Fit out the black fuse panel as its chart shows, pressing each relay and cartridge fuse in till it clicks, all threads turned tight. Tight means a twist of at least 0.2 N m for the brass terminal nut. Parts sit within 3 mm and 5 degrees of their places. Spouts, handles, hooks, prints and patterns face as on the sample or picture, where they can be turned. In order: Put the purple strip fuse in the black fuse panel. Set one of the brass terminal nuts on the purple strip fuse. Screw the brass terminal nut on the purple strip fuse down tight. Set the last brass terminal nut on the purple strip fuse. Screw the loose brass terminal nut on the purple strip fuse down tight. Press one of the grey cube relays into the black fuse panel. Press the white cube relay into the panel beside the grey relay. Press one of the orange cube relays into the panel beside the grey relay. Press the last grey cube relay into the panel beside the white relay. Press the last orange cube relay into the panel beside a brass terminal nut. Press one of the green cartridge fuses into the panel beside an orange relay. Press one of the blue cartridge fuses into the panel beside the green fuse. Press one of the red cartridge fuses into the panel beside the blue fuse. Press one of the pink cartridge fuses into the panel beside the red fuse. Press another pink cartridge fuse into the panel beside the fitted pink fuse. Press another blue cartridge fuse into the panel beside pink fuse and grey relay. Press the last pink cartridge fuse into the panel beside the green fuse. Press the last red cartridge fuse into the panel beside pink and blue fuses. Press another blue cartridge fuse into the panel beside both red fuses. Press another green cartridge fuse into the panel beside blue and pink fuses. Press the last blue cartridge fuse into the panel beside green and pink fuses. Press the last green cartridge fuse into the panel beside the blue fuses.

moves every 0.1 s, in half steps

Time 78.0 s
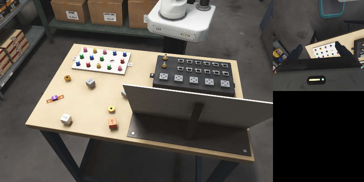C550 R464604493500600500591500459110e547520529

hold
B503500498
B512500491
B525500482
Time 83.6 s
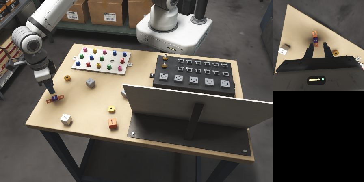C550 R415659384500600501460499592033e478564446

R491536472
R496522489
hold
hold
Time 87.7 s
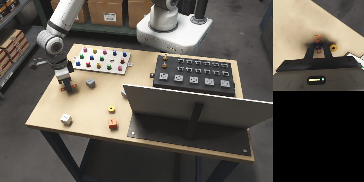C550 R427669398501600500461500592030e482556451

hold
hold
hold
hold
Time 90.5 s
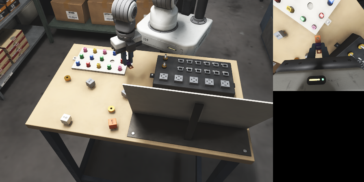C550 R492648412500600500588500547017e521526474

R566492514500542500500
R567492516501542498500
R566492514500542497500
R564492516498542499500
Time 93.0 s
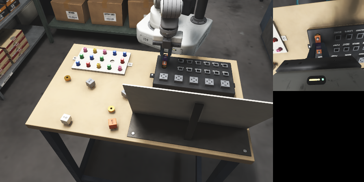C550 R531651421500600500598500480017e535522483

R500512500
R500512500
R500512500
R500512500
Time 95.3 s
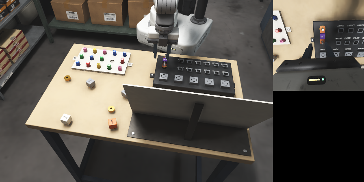C550 R524644414500600500599500489039e534522484

R422508424500472500500
R418522421500470500500
R416526419500470500500
R416526419499470502500
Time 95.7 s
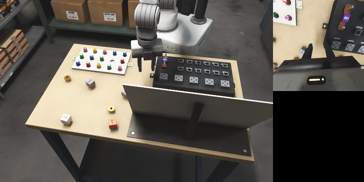C550 R508648398501600500600499510039e527527469

R416526419499470502500
R416526419499470502500
R416528419499470502500
R418526421499470502500
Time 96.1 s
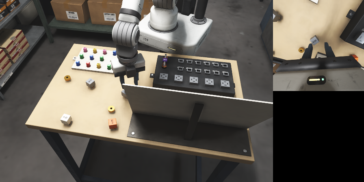C550 R491653382501600500595499530039e518536454

R419526422499472502500
R424526426500476500500
R432528435500480500500
R451528453
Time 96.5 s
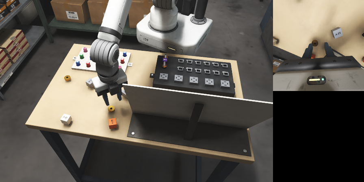C550 R476659368501600500589499545039e509547441

R473528473499496502500
R489520488
hold
hold
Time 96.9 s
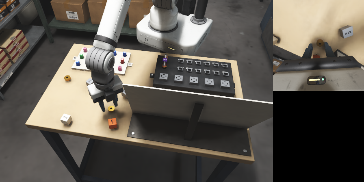C550 R474662366501600500589499546039e506552437

R502498501
hold
hold
R505506504500498500500
R508514506500496500500
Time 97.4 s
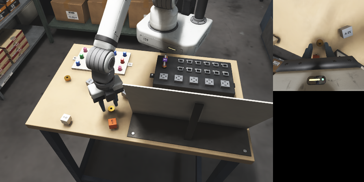C550 R474663366501600500589500546039e506552437

R508518506500496500500
R503516503500498500497
R500512503
R500508500
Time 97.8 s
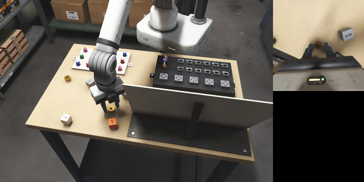C550 R475666367500600500588500548037e506553437

hold
hold
R500500500500500500463
hold
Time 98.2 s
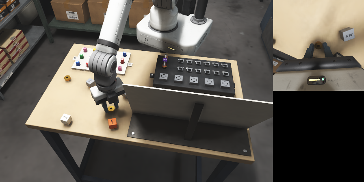C550 R475666367501600500588500548028e506553436

hold
hold
R502496501
R505472507500496500500
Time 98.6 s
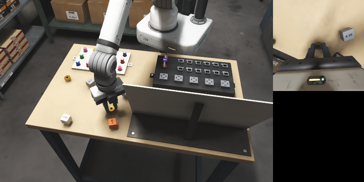C550 R475666367501600500588499548024e506553437

R514448514500490500500
R534438530500478500500
R556446548500468500500
R569460561500462500500
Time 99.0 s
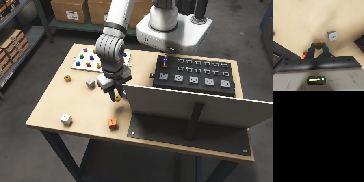C550 R483655374500600500579500562024e511544444

R574470568500460500500
R577478567500458500500
R577480567501458498500
R575480566501460498500
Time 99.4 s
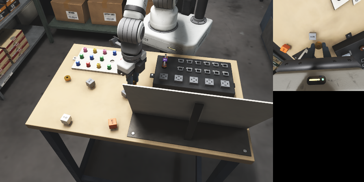C550 R498650387500600500558500581024e520534456

R574480565501460498500
R575478566500460500500
R575478566500460500500
R575478566500460500500
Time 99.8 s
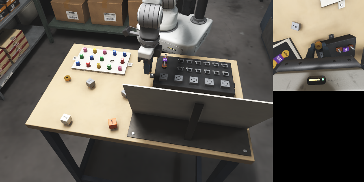C550 R513646400500600499533501594024e528527469

R574480565503460500500
R572482564503464500500
R566488558501472498500
R547502543501484498500
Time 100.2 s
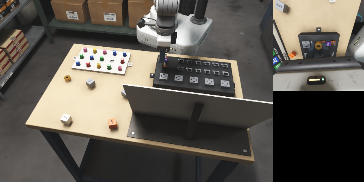C550 R527643413500600500511500599024e534523481

R528514525
R512514510
hold
hold
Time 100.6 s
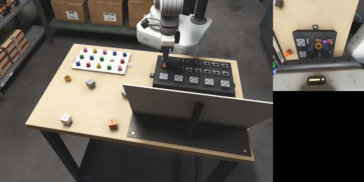C550 R530645415500600501510499599024e535522483

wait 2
R498500499
R500502497
R500504497
R500508497
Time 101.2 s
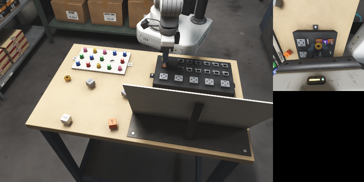C550 R530646414500600501510499599024e535523482

R500510500
R500512500
R500512500
R500512500
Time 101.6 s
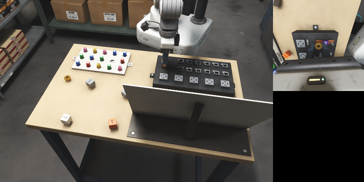C550 R529648414500600501510499599024e535523480

R500512500
R500512500
hold
hold
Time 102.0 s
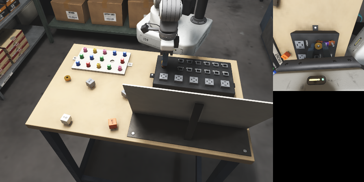C550 R529650414500600501510499599024e535523478

R500500500
hold
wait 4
R501500498498528499500
R501500498497560500500
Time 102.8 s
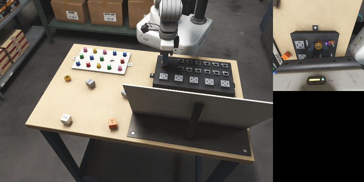C550 R529650414500600501516499599024e535523478

R500500497499590502500
R500500497500606500500
R500500497498616499500
R500500497497618500500
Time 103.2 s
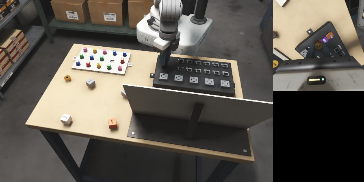C550 R530650414500600500575499566024e535523478

R500500497499618502500
R500500497500616500500
R500500497499618502500
R500500497499618502500
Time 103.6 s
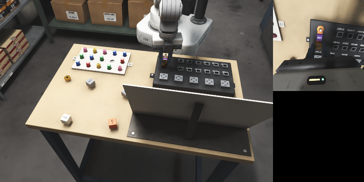C550 R530650414500600500600500492024e535523479

R500500497497618500500
R498500496497616500500
R497500497499616502500
R497500497500618500500
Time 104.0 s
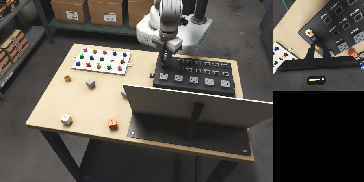C550 R530650414500600500563500422024e535523479

R497500497499618502500
R497500497499618502500
R497500497499616502500
R497500497499618502500
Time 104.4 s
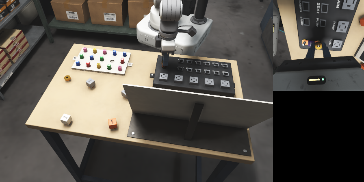C550 R530650414500600500487500401024e535523479

R498500499499618502500
R498500499499618502500
R498500499500616500500
R498500499500612500500
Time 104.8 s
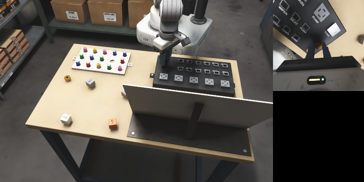C550 R530650414500600500420500441024e535523478

R498500499499592502500
R498500499500566500500
R498500499500536500500
hold
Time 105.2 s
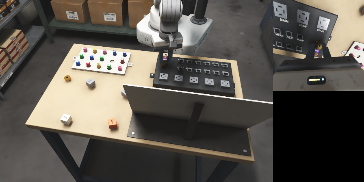C550 R530650414500600500401500486024e535523478

hold
hold
R498500499499500502510
hold
hold
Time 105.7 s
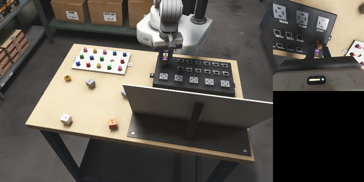C550 R530650414500600500401500487027e535523478

hold
hold
hold
R499500502500484500500
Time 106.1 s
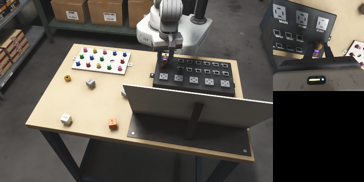C550 R529650414500600500401500487034e535523478

R500500500500456500500
R500500500502426501500
R500500500502402501500
R500500500501390498500
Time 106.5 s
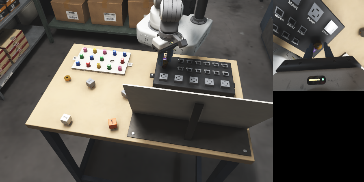C550 R529650414499600500422499437034e535523478

R500500500501386498500
R500500500500384500500
R500500500500384500500
R502498501500384500500
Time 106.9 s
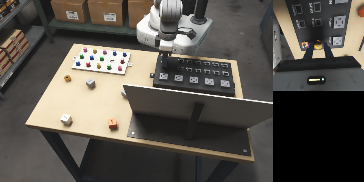C550 R529650414500600500490500401034e535523478

R500498500500384500500
R500500500500384500500
R500500500500384500500
R500500500500384500500
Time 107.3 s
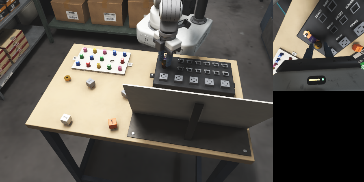C550 R529650414500600499565499424034e535523479

R500500500500384500500
R500500500502384501500
R500500500502384501500
R500500500500384500500
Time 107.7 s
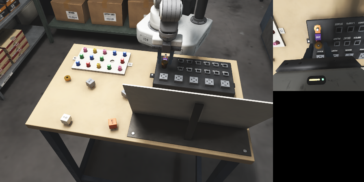C550 R530650414500600500600500493034e535523478

R499500502500384500500
R499500502500384500500
R500500500500384500500
R500500500500386500500
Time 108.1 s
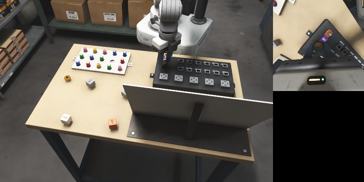C550 R529650414501600500574500567034e534523478

R500498500502386501500
R500498500502384501500
R500500500500384500500
R500500500500384500500
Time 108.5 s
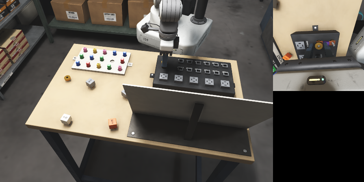C550 R529650414500600500505500600034e535524478

R500500500500384500500
R502500501500396500500
R500500500500420500500
R500500500500450500500
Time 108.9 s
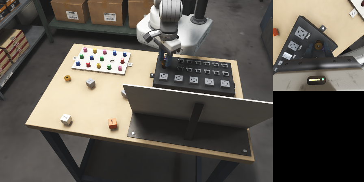C550 R529650414500600500443500582034e535523478

hold
hold
R500498500500500500500
R500498500500500500466
hold
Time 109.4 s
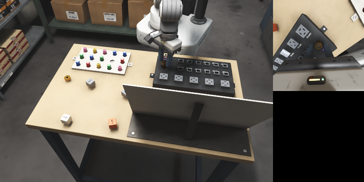C550 R529650414500600500439500579031e535523478

hold
R500500500
hold
hold
R500500500500516500500
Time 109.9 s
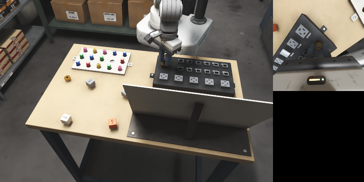C550 R529650414500600500439500579025e535523478

R500500500500544500500
R500500500500574500500
R500500500500596500500
R500500500500610500500
